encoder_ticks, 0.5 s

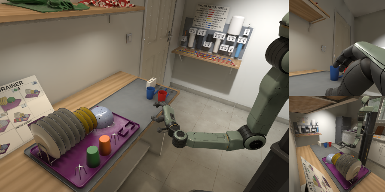R joints -61 -9 95 86 70 -53, 493 268 80, 86 18 -47, 49 -51 70, 57, tips 20 18 148, 31 94 150, 9 94 150, -14 49 79. Torso joints 696. Base. Camera -251 768 726, 75 -42 -52, -44 -90 9
1355,1948,3127,3023,2850,1450,57,20,18,148,31,94,150,9,94,150,-14,49,79,696,0,0,2048

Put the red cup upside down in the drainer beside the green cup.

1507,2027,3076,3159,2988,1799,57,20,18,149,31,94,150,8,94,150,-14,49,79,696,0,0,2048
